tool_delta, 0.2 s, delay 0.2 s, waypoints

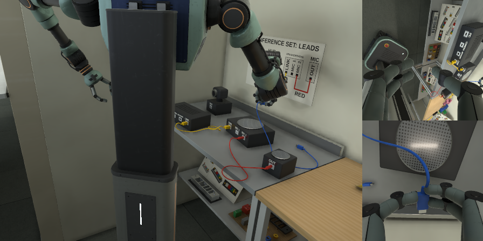R 429 446 1285, 0 100 0, -56 0 83, 9, tips 0 -14 128, 12 10 129, -12 14 130. L -355 430 1308, 58 81 2, 72 -52 46, 30, tips 0 24 146, 12 -23 147, -12 -23 147. Base. Camera 608, 1 39 92, 100 -3 0

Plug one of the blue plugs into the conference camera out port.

R500500500500500500491t500512492i500490494m500489494 L500499500500500500499t500500500i500500500m500500500 B509503566
